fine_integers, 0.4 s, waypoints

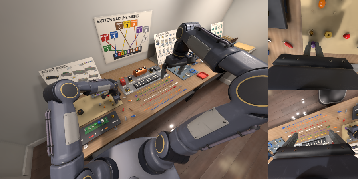R 381 -367 355, 0 0 -100, 0 100 0, 110. L 517 -13 28, 1 0 -100, 97 24 1, 15. Base. Camera 47 -25 704, 62 -20 -76, -31 -95 0
38052,-36718,35503,-2,-31396,-34,11000,51749,-1262,2752,19346,24702,66,1466,0,0,0

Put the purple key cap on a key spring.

38058,-36724,35500,-2,-31404,-16,11000,51125,-581,8361,19345,24705,62,0,4,0,1
